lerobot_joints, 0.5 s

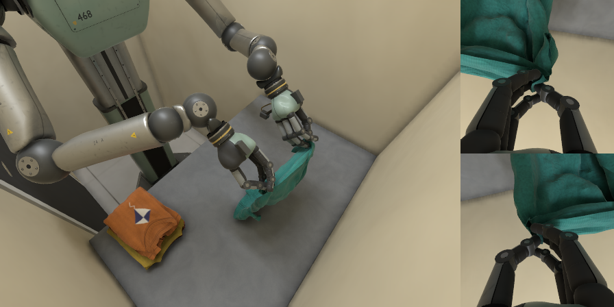R joints 42 20 -56 99 -12 -72 -14, 689 -13 302, 79 8 -60, 1 99 14, 0, tips 0 -3 143, 23 -1 144, 0 13 150, -23 -6 144. L joints 26 28 -27 107 -29 -64 -22, 693 170 309, 80 -7 -60, 1 99 -10, 0, tips 0 4 144, 23 -4 145, 0 -14 149, -23 4 144. Torso joints 906. Base. Camera 796 -245 785, -39 41 -82, 74 67 -2
{"right_j1.pos": 41.6, "right_j2.pos": 19.7, "right_j3.pos": -56.2, "right_j4.pos": 98.8, "right_j5.pos": -11.5, "right_j6.pos": -72.1, "right_j7.pos": -14.1, "right_grip.pos": 0, "right_thumb_x.pos": 0.0, "right_thumb_y.pos": -2.6, "right_thumb_z.pos": 143.4, "right_index_x.pos": 23.0, "right_index_y.pos": -0.9, "right_index_z.pos": 143.8, "right_middle_x.pos": 0.0, "right_middle_y.pos": 13.0, "right_middle_z.pos": 150.3, "right_ring_x.pos": -23.0, "right_ring_y.pos": -5.8, "right_ring_z.pos": 143.9, "left_j1.pos": 25.5, "left_j2.pos": 28.0, "left_j3.pos": -27.1, "left_j4.pos": 106.6, "left_j5.pos": -28.5, "left_j6.pos": -63.6, "left_j7.pos": -22.1, "left_grip.pos": 0, "left_thumb_x.pos": 0.0, "left_thumb_y.pos": 3.6, "left_thumb_z.pos": 144.2, "left_index_x.pos": 23.0, "left_index_y.pos": -4.3, "left_index_z.pos": 144.6, "left_middle_x.pos": 0.0, "left_middle_y.pos": -14.0, "left_middle_z.pos": 149.5, "left_ring_x.pos": -23.0, "left_ring_y.pos": 4.2, "left_ring_z.pos": 143.7, "t1.pos": 906.0, "forward.pos": 0.0, "left.pos": 0.0, "turn_left.pos": 0.0}

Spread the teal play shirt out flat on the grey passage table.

{"right_j1.pos": 43.7, "right_j2.pos": 20.2, "right_j3.pos": -55.3, "right_j4.pos": 105.1, "right_j5.pos": -11.7, "right_j6.pos": -77.9, "right_j7.pos": -14.4, "right_grip.pos": 0, "right_thumb_x.pos": 0.0, "right_thumb_y.pos": 7.2, "right_thumb_z.pos": 138.1, "right_index_x.pos": 23.0, "right_index_y.pos": -1.2, "right_index_z.pos": 143.6, "right_middle_x.pos": 0.0, "right_middle_y.pos": -4.6, "right_middle_z.pos": 143.4, "right_ring_x.pos": -23.0, "right_ring_y.pos": -6.2, "right_ring_z.pos": 143.0, "left_j1.pos": 25.7, "left_j2.pos": 26.8, "left_j3.pos": -22.5, "left_j4.pos": 113.1, "left_j5.pos": -33.3, "left_j6.pos": -68.2, "left_j7.pos": -20.3, "left_grip.pos": 0, "left_thumb_x.pos": 0.0, "left_thumb_y.pos": -6.4, "left_thumb_z.pos": 138.9, "left_index_x.pos": 23.0, "left_index_y.pos": -3.2, "left_index_z.pos": 144.1, "left_middle_x.pos": 0.0, "left_middle_y.pos": 1.7, "left_middle_z.pos": 143.8, "left_ring_x.pos": -23.0, "left_ring_y.pos": 3.7, "left_ring_z.pos": 143.6, "t1.pos": 906.1, "forward.pos": 0.0, "left.pos": -0.1, "turn_left.pos": 0.0}
